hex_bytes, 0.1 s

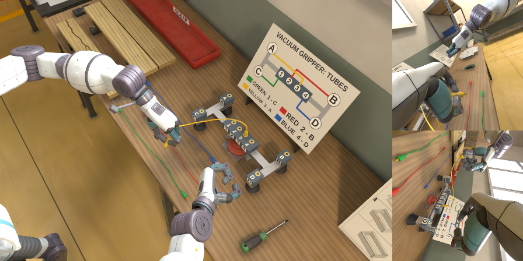R 124 996 495, 84 41 36, -36 -8 93, 9, tips 24 37 134, 26 79 135, 9 54 93. L -93 1041 659, 15 97 -18, -85 22 48, 0, tips 25 -43 134, 27 -70 135, 9 -56 79. Camera 1229, 0 83 56, 100 0 0

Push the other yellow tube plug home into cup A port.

800800800800800800EB08008008008008008008008008006F786676B82C73586EFFF800800800800800800800800800
